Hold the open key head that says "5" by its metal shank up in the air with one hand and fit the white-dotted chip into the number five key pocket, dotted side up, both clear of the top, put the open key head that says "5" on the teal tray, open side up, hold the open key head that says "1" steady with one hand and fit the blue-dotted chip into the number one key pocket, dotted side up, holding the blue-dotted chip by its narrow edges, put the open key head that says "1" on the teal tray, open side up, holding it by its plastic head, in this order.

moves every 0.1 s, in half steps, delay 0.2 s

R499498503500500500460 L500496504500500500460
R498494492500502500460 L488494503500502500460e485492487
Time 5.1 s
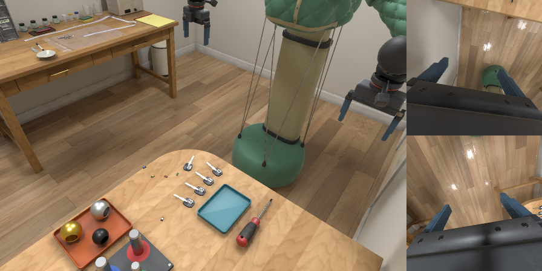C541 R497612537500600500570500429110e445531650 L616619397500600500430500571110e715611459

R495490476499502498460 L470492501501504502460e479478475
R490486452498508496460 L444488498502510504460e467460460
R485482427497514495460 L417486498503520507463e458446449
R481478414497520490460 L401482497505528511500e446438444
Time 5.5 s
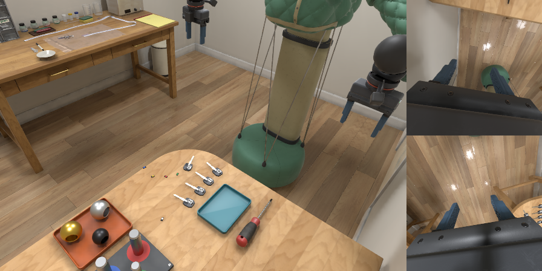C541 R496611533501600500569499428070e445531648 L611618397499600501431499573065e715609457

R479474406497524488475 L390482498504534513500e436442446
R479472401496528487500 L388480498503538516500e419464457
R482474402498530486500 L388478498504542518500e404496471
R482472402499532485500 L385478500503544521500e390514480
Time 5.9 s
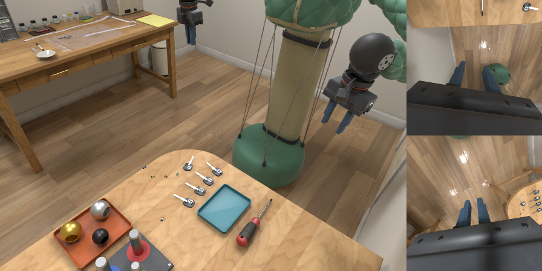C541 R493608517507600498559495420015e446530635 L593616395494600504446493584039e706596446

R481474405499532485500 L386480499501544521500
R480474408498532483500 L388482498501544521500
R480474408500532482500 L386480499500546522500
R481474409501532484500 L386480499498546523500
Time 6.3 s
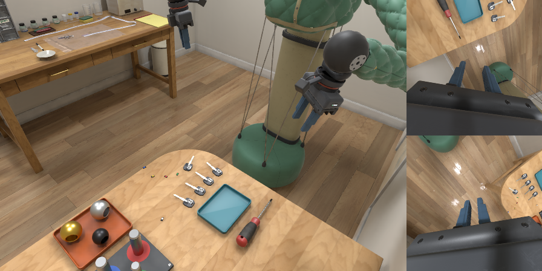C541 R488602492519598495536489407015e448531620 L566612394482598512480485597039e688596441

R483474409503532483500e527514414 L386480497496544524500
R482474407503532483500e532512409 L387480497494542525500
R481472405503530483500 L388480498494540525500
R482472402505530482500 L386480499494538525500
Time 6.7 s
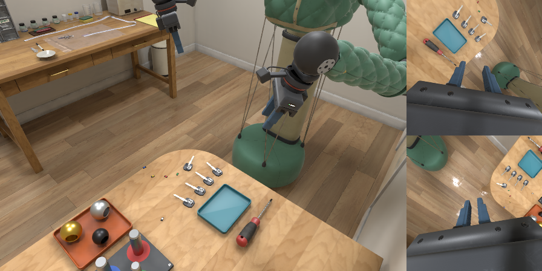C541 R484597472530595492511488401015e452533605 L542610392471594519515485598039e667597440

R482474402505530482500 L386482499493534523500
R481474400506528484500 L391482499492530520500
R480474403506526484500 L395482499493526517500
R482474407506522486500 L418490500495518513500
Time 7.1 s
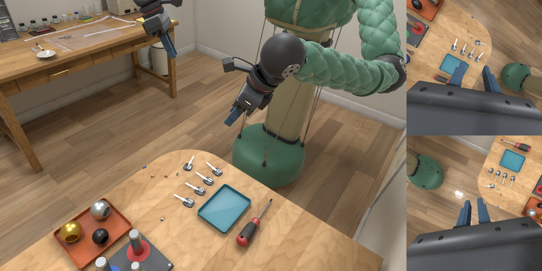C541 R479592450540591488488492401015e459535588 L518606391462589525543493590039e646595440

R483474409506520488500 L445504502497508508500
R489478426503514492500 L479510501497502504500
R493482448
R494488474 L500496504
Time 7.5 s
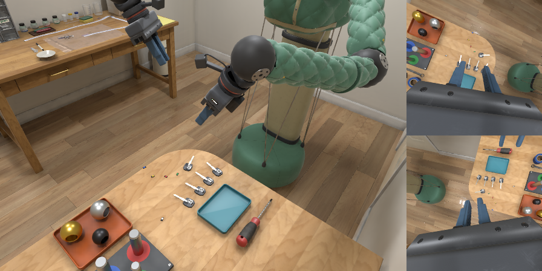C541 R475587430548587486473500404015e473537566 L502606390458587527553499585039e631591442

hold
hold
L498496505
hold
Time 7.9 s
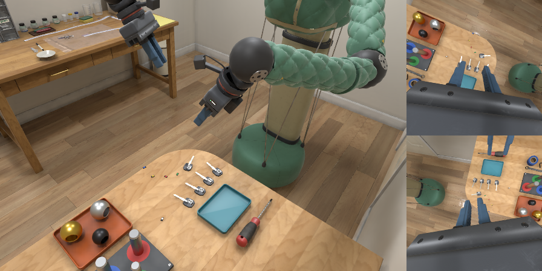C541 R474586424548586485471500404015e480537557 L502607391458587527553500585039e630591442

hold
R502496504 L503496501
L504494503
L503492505
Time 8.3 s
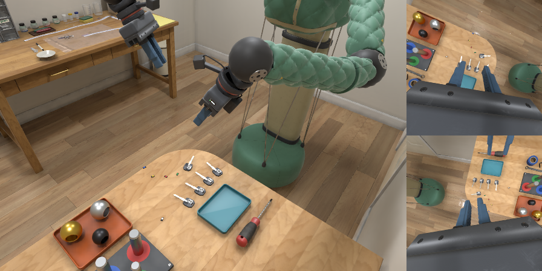C541 R474586424548586485471500404015e481537557 L502607390458587526553500585039e630591442

R501496506
hold
hold
Re540508459 Le476486505
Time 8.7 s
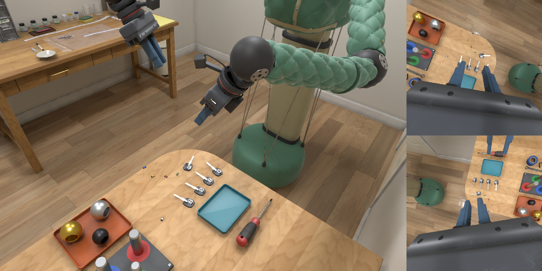C541 R474586424548586485471500404015e480537557 L502606391458587526553500585039e630591442

R503502505e540512459 L501502502e476490505
R501510506e538524459 L502510504e475502503
R501522506e538540459 L500522504e473516504
R500528504e538548459 L499526503e473524504
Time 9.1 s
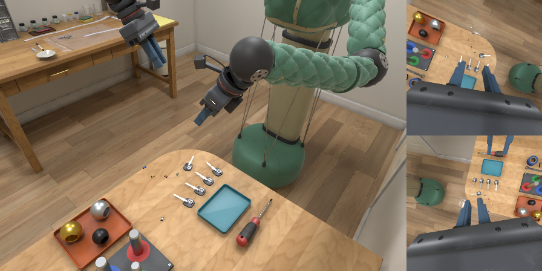C541 R474587424548586485471500404015e481536557 L502607391458587526553500585039e630591442

R500536504e538554459 L499534503e473530504
R501546506e536562460 L500546504e476538505
R503548505e537562462 L500548504e476538505
R503546505e537560462 L502544504e476538505
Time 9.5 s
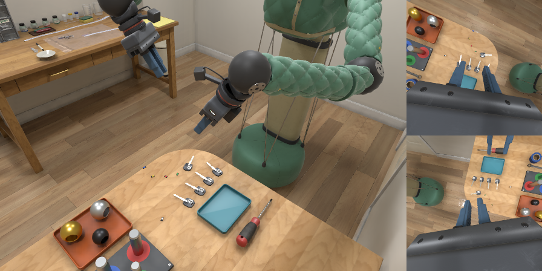C541 R474595424548586485471500404015e481543557 L502615391458587527553500585039e630597442

R501540506e537558462 L501538502e474536506
R501536506e537556462 L501536502e473534504
R501538506e538558459 L500536504e473534504
R500540504e538560459 L500540504e476536505
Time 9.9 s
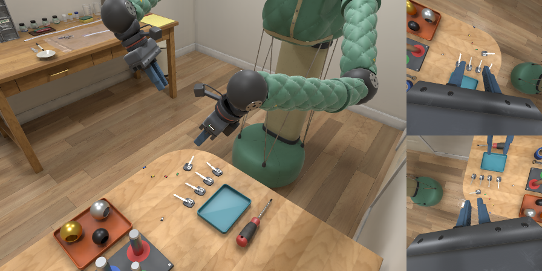C541 R474604424548586485471500404015e481552557 L502624390458587526553500585039e630607442

R500538504e537556462 L500536504e476534505
R502536504e535554463 L501536502e476534505
R503536505e535556463 L501536502e476534505
R501536506e535556463 L500536504e476534505
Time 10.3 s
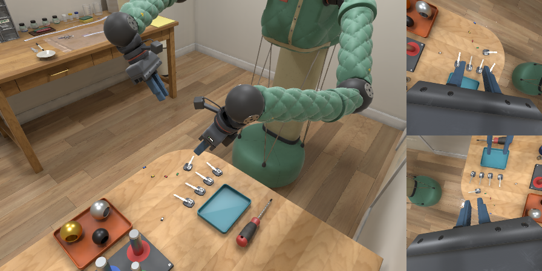C541 R474614424548586485471500404015e481562557 L502634391458587526553500585039e630616443

R501538506e535556463 L500536504e476534505
R500536504e535554463 L499534503e476532505
R502534504e535552463 L501534502e476532505
R503534505e535552463 L502534504e478532504
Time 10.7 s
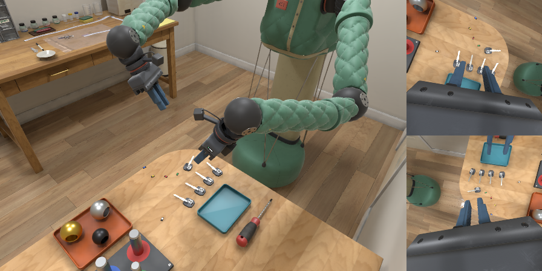C541 R474622424548586485471500404015e481570557 L502643391458587526553500585039e630625443

R503536505e534554464 L502536504e478534504
R501538506e534558464 L502538504e478536504
R500536504e534554464 L499534503e476534505
R500536504e534554464 L499536503e478534504
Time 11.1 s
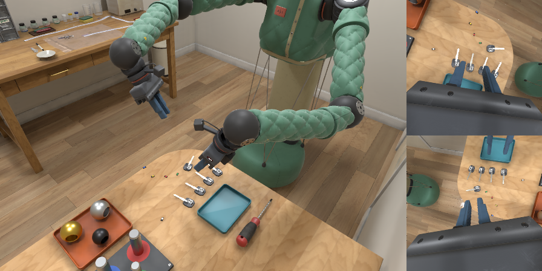C541 R474631424548586485471500404015e481578556 L502651391458587526553500585039e630633443

R502538504e534556464 L500538504e478536504
R503540505e534558466 L502538504e478536504
R503536505e533556466 L501534502e478534504
R501536506e533556466 L501536502e478536504
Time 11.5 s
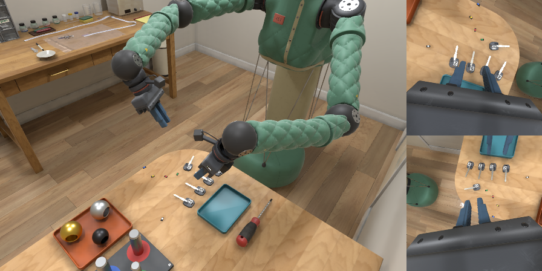C541 R474639424548586485471500404015e481587556 L502660391458587526553500585039e630642443

R500536504e533554466 L500536504e478536504
R500532504e533550466 L500530504e478532504
R502522504e533546466 L501522502e479528501
R503512505e533536466 L501512502e479516501
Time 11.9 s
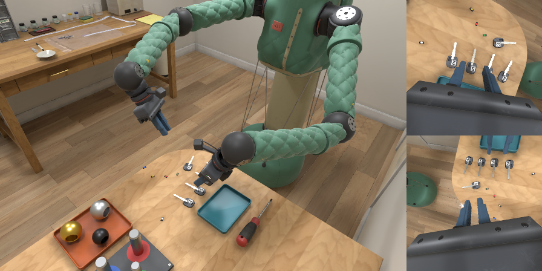C541 R474648424548586485471500404015e481596556 L502668391458587527553500585039e630650443

R503504505
L500496504
hold
hold
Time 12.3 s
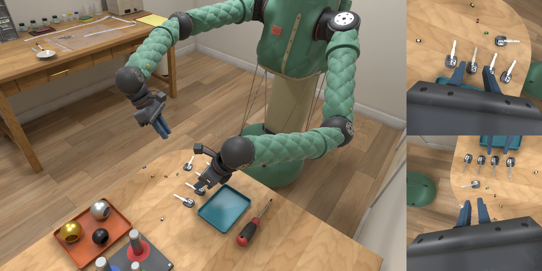C541 R474651424548586485471500404015e481600556 L502671391458587526553500585039e630655442

hold
L498510501
L496522502500502500500
L497534504
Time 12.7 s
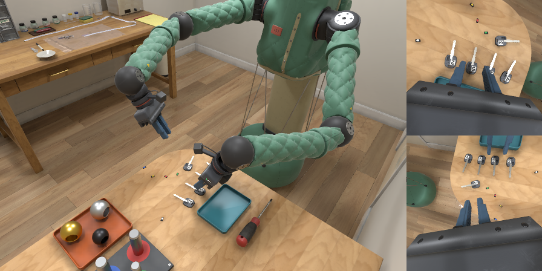C541 R474651424548586485471500404015e481601556 L502671391458587526553500585039e630655442

L496536502500502500500
L498532501500502500500
L499520503
hold
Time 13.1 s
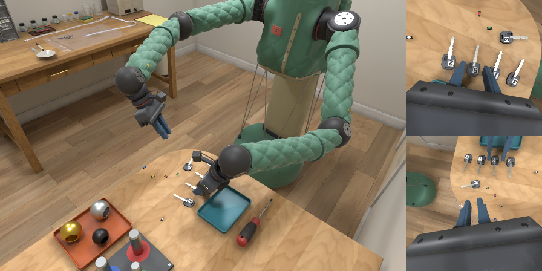C541 R474651424548586485471500404015e481601556 L501679390458587528554500584039e629657443

hold
L499498503500500500482
hold
hold
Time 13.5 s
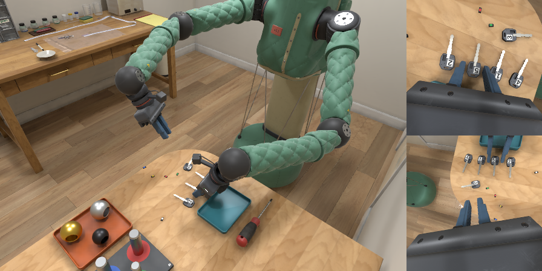C541 R474651424548586485471500404015e481601556 L501681390458587527555500584039e629658444

hold
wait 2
R508508503 L499486512
R517518498 L497472521500496500500
R532526493 L491454537500488500500
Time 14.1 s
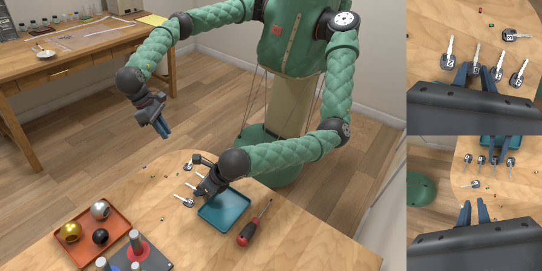C541 R474651424548586485471500404015e481601556 L501681390458587528555500584029e628658444

R542526491500502500500 L487446551500482500500
R543524493 L482446569500476500500
R531514496 L480452578500472500500
R517506498500500500500 L478458579500474500500
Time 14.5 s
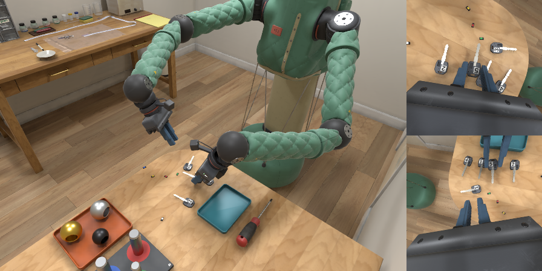C541 R481657422548587485470500404015e482603555 L499672399456587523546500589029e630659444

L481462571501480502500
L485470556501488502500
L490478538
L495486522
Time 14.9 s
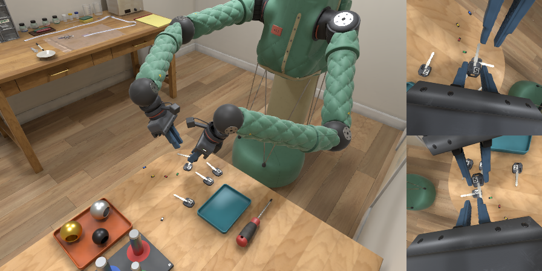C541 R484659421548587485470500404015e483605554 L495665413452586515531500595029e632663445

R502496504
hold
hold
hold
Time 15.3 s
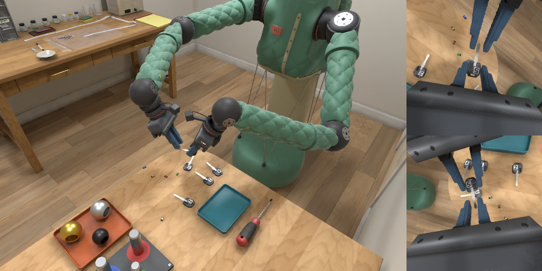C541 R484659421548587485470500404015e483605554 L494663418452586515529500596029e631664446

hold
R501494506
R500492509 L498496505
hold
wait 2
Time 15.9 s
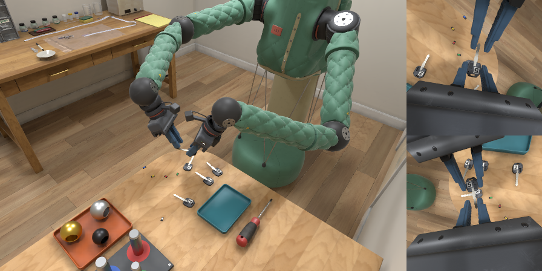C541 R484658421548587485470500404015e482604555 L494663418452586515529500596029e631664446

R509504500
R514512498 L499496503
R515518499498500501500
R505516502
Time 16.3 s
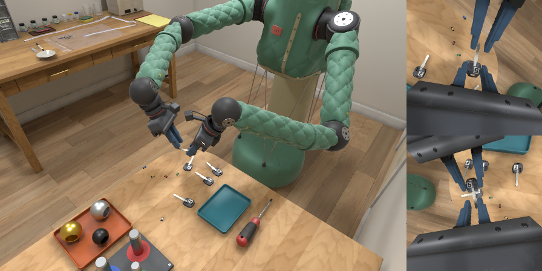C541 R485659421548587485470500404015e482605555 L493663418452586515529500596029e631664446

R500508504
R502500504
R502498504500502500485
hold
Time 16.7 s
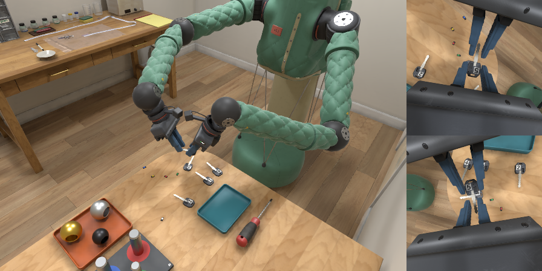C541 R486662420548587485470499404015e483607555 L493663418452586515529500596029e631664446

hold
hold
hold
hold
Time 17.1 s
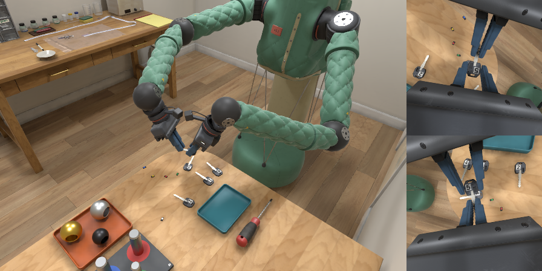C541 R486663420548587484470500405006e482607555 L493663418452586515529500596029e631664446

L501496502500500500510
hold
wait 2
L505488502499496498500
L516474497501492497500
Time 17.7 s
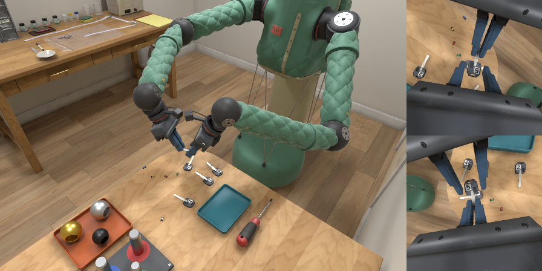C541 R486663420548587485470500405006e482607555 L493663418452586515529500596039e631664446

L523474473501482493500
L523490442501464488500
R504496509 L517508421500450487500
R511496519 L511518417500442487500
